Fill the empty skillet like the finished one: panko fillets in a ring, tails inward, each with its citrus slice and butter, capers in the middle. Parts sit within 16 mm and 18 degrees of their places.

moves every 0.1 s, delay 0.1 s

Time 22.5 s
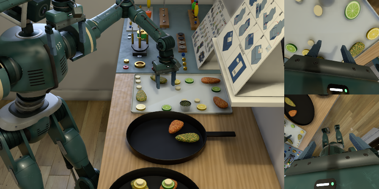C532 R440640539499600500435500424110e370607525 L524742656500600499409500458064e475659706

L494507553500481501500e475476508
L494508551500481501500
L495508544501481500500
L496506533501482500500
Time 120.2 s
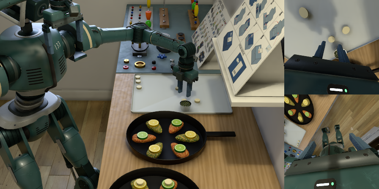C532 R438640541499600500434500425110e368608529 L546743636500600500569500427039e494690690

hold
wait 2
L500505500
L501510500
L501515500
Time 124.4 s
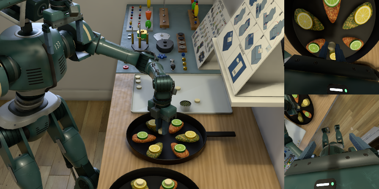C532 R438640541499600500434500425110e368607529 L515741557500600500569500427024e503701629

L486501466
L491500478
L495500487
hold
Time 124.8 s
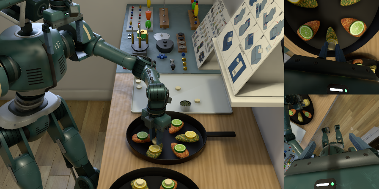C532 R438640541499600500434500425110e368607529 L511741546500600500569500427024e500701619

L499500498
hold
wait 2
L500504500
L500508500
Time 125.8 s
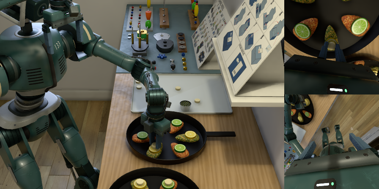C532 R438640541499600500434500425110e368607529 L510746546500600500568500427024e499703619

hold
hold
hold
L500499500
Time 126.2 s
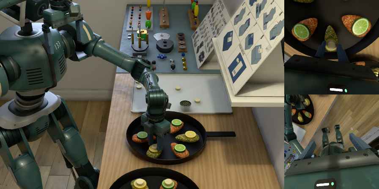C532 R438640541499600500434500425110e368607529 L510746546500600500568500427037e499703619

L500496501
L501491502
L504487506
L508485513
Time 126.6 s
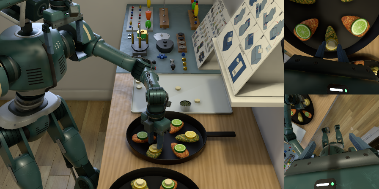C532 R438640541499600500434500425110e368607529 L511743547500600500568500427037e500702620

L514490523e509495521
L519496533e511495530
L523500541
L526501546500500500503
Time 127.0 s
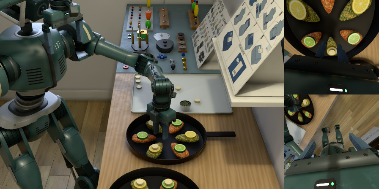C532 R438640541499600500434500425110e368607529 L518740560500600500568500427037e504700632

L528501549
L528501549
L528501548
L528501549
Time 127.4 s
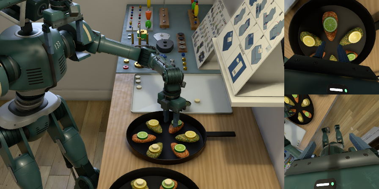C532 R438640541499600500434500425110e368607529 L530741580500600499569499427040e505700650

L528500549
L528500549
L528500549e497488532
L528501549
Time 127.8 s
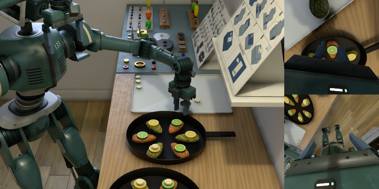C532 R438640541499600500434500425110e368607529 L541741601500600500568500427040e504697665

L528501549
L527503548
L528504548
L527507547
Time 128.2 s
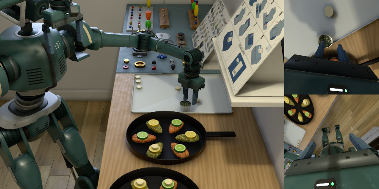C532 R438640541499600500434500425110e368607529 L553742622500600499568500427040e501694675

L522509540
L517510530
L512509520
L507506511
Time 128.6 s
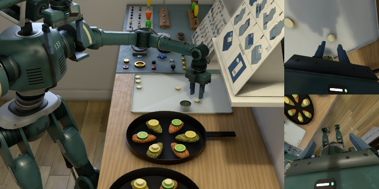C532 R438640541499600500434500425110e368607529 L560745635500600500568500427040e500693679

L503502505
hold
L500500500
hold
L500501500
L500505499
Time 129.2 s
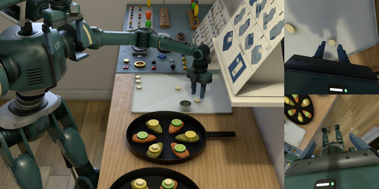C532 R438640541499600500434500425110e368607529 L561746637500600500569500427040e499693679

L500510499
L500514499
L500515500500500500497
L500512500
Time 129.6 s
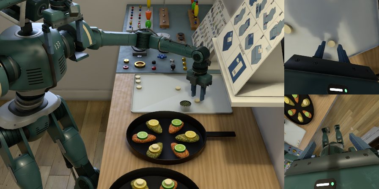C532 R438640541499600500434500425110e368607529 L561751636500600500568500427040e499695679

L500507500
L500503500500500500497
hold
hold
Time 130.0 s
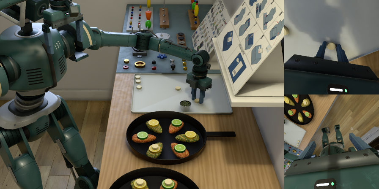C532 R438640541499600500434500425110e368607529 L561753637500600500568500427034e499695678

L500500500500500500497
hold
L500500500500500500497
hold
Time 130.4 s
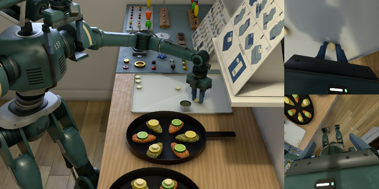C532 R438640541499600500434500425110e368607529 L561753637500600500568500427031e499695678

L500500500500500500497
hold
L500500500500500500497
hold
L500499500
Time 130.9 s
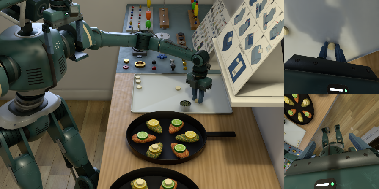C532 R438640541499600500434500425110e368607529 L561753637500600500568500427024e499695678

L500495500
L499490499
L498484495
L497480490
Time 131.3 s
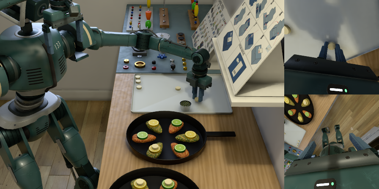C532 R438640541499600500434500425110e368607529 L561749636500600500569500427024e499694679

L494478479
L491480469
L488486460e508499481
L486493455
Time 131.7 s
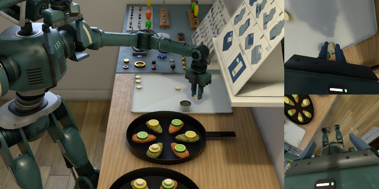C532 R438640541499600500434500425110e368607529 L558741624500600500568500427024e502694673

L485496452
L485498451
L485498452
L485499452
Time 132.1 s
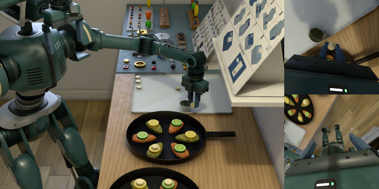C532 R438640541499600500434500425110e368607529 L551740603500600500569500427024e505696661

L485499451
L485499452
L485500451e502499462
L485500452
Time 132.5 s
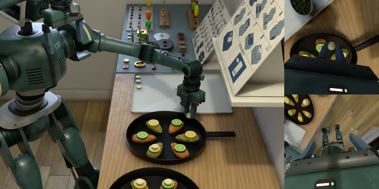C532 R438640541499600500434500425110e368607529 L546740585500600500569500427024e506697649

L485500452
L485501451
L485502451
L485502452
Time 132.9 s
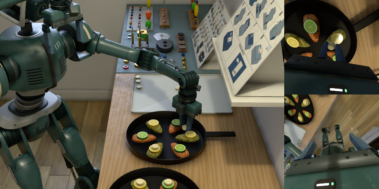C532 R438640541499600500434500425110e368608529 L539741562500600500569500427024e504696628

L487501458
L490501467
L493501477
L496501486
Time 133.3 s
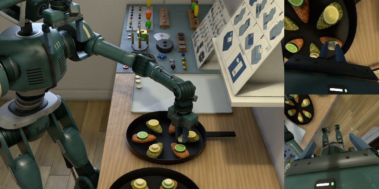C532 R438640541499600500434500425110e368608529 L535741549500600500569500427024e500695616

L498500494
hold
L500500500
hold
L500501500
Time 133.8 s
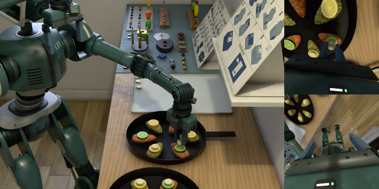C532 R438640541499600500434500425110e368608529 L534741546500600500569500427024e499694612

L500504500
L500507500
L500510500
L500510500
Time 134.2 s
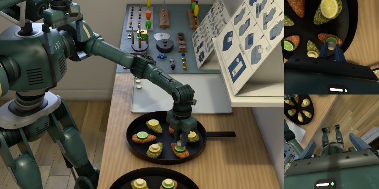C532 R438640541499600500434500425110e368608529 L534744546500600500568500427024e498695612

L500508500
L500505500500500500512
L500503500
hold
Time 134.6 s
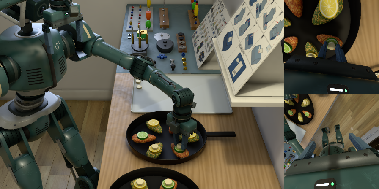C532 R438640541499600500434500425110e368608529 L534746546500600500568499427032e498696612

hold
L500499500
L500495500
L501491502
L501487508
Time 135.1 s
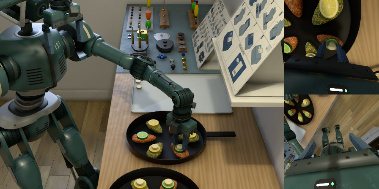C532 R438640541499600500434500425110e368608529 L534745546500600500568499427036e498696612

L501486515e510495516
L501490526500501501500
L502496537500502501500
L503500545500502500500
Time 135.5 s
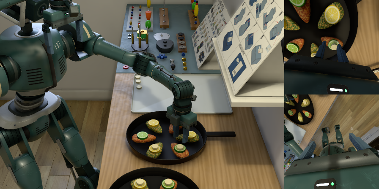C532 R438640541499600500434500425110e368608529 L535740554500600500568500427036e503696624

L504501550
L504501551501501500500
L504501551501502501503
L503500551
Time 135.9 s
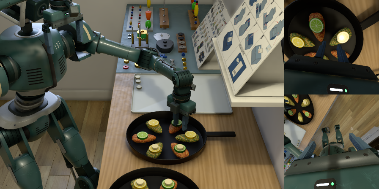C532 R438640541499600500434500425110e368608529 L536741575500600500566500425036e505699645

L503500552500501500500
L504501551500501500500
L504501551500502500500e493491548
L504501551
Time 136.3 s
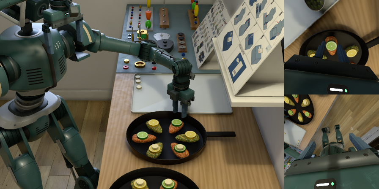C532 R438640541499600500434500425110e368608529 L537741597500600500565500424039e503698665

L503500552500501500500
L503501551500502501500
L503501551
L504501551500501500500
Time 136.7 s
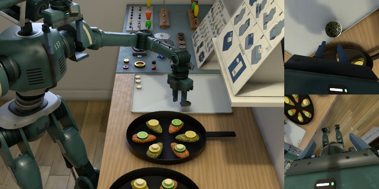C532 R438640541499600500434500425110e368608529 L538741618500600499563500422039e497692683

L504501551500501500500
L503502551501502500500
L503504550
L503507550500501500500
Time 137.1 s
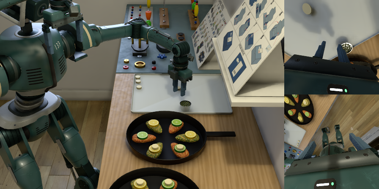C532 R438640541499600500434500425110e368608529 L540741640500600500561500421039e489682697

L504509550500501500500
L503509543500502500500
L502508535
L501506524500501500500
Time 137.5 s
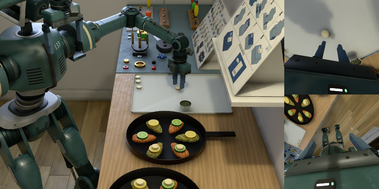C532 R438640541499600500434500425110e368608529 L541744657500600500559500420039e483675703

L501503514500501500500
L501501506
hold
L500500500
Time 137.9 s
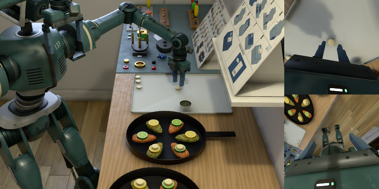C532 R438640541499600500434500425110e368608529 L541746664500600500558500419039e481671705

hold
L500501500
L500506500
L499511500
L499514500
L500514500500500500497
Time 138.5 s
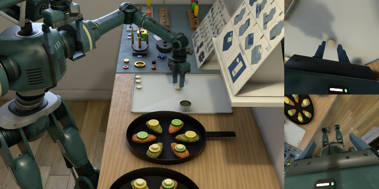C532 R438640541499600500434500425110e368608529 L541748664500600500558500419039e481672705

L500511500
L500507500500500500497
hold
hold
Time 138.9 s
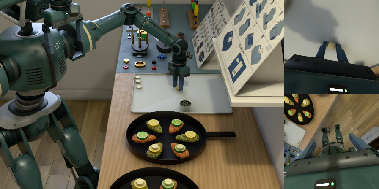C532 R438640541499600500434500425110e368607529 L541753664500600500558500419033e482673704

L500500500500500500497
hold
L500500500500500500497
hold
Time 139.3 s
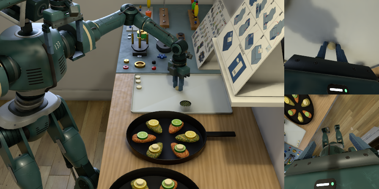C532 R438640541499600500434500425110e368608529 L541753664500600500558500419027e482673704

L500500500500500500497
hold
L500499500
L500496499500500500497
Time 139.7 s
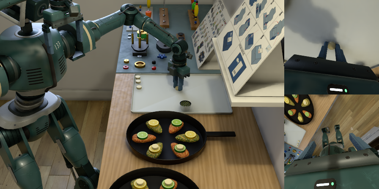C532 R438640541499600500434500425110e368608529 L541753664500600500558500419025e482673704

L500491498
L498486494
L494482489
L490483478
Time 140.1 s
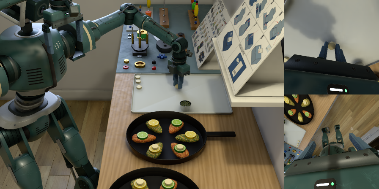C532 R438640541499600500434500425110e368608529 L540748662500600500558500419024e482672705

L486486468
L482488460
L480488456
L480490454
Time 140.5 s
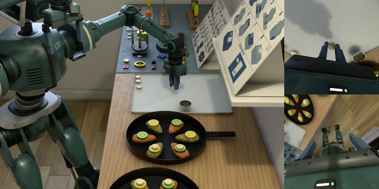C532 R438640541499600500434500425110e368607529 L533742646500600500558500419024e484676702

L480493454
L479496454
L479497453e519524474
L479499453e519523471
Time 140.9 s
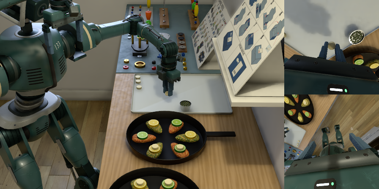C532 R438640541499600500434500425110e368607529 L524740627500600500558500419024e491686694

L479499453e519522466
L478500453
L479500453
L480501453
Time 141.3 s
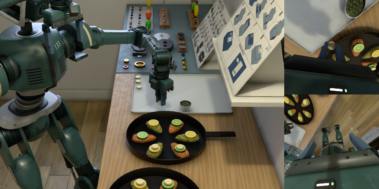C532 R438640541499600500434500425110e368607529 L516740607500600500558500419024e499695679

L480500453
L479500453
L479500454e509506455
L479501454e508499455
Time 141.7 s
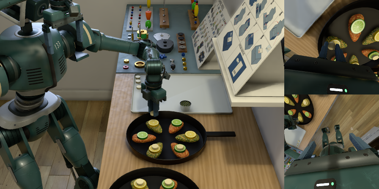C532 R438640541499600500434500425110e368607529 L507740587500600500558500419024e503701660

L480501455e505500455
L482503460e502501460
L485503468500500500500e501496467
L490501478e501494479
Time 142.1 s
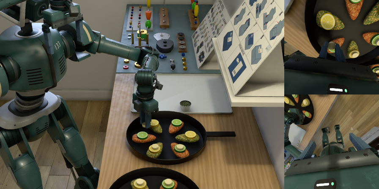C532 R438640541499600500434500425110e368607529 L500741570500600500558500419024e505701643

L494501487
L498501494
hold
hold
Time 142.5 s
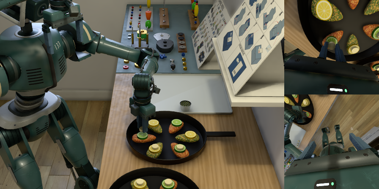C532 R438640541499600500434500425110e368608529 L498741566500600500558500419024e505700640

hold
L500504500
L500508500
L500510500
L500510500
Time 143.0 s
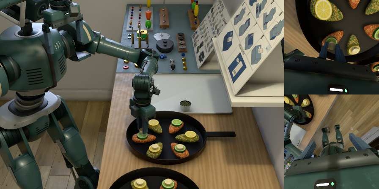C532 R438640541499600500434500425110e368608529 L498744567500600500558500419024e505701640

L500508500
L500505500500500500513
hold
hold
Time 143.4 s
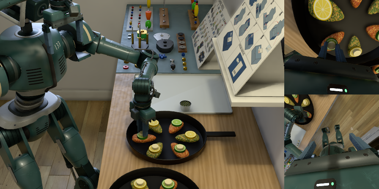C532 R438640541499600500434500425110e368608529 L498746566500600500558500419034e504702640

hold
hold
L500496501
L500491502
L500487507500501500500
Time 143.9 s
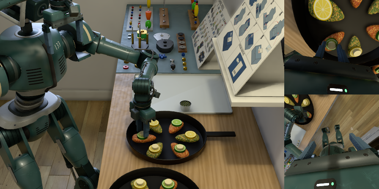C532 R438640541499600500434500425110e368608529 L498746567500600500558500419037e504702640

L499486515500502500500
L499490527500504500500
L499496537500505500500
L499500546500505500500
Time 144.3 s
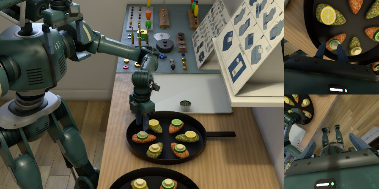C532 R438640541499600500434500425110e368608529 L498740575500600500555500416037e505699651

L498501550500505500503
L498501553500505500500
L498501552501506501500
L498501552501506501500
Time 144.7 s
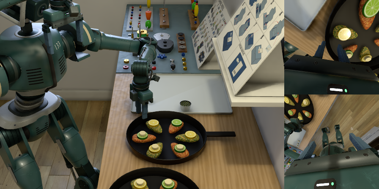C532 R438640541499600500434500425110e368608529 L497740596500600499549499413040e502695673

L498501553501505500500
L498501553500505500500
L498502552500505500500
L499502552500505500500
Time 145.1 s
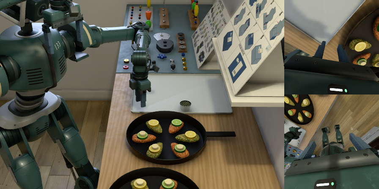C532 R438640541499600500434500425110e368608529 L496741618500600500541500409040e490683696

L498502553501505500500
L498503553501505500500e455458536
L498505552500505500500
L499507553500505500500
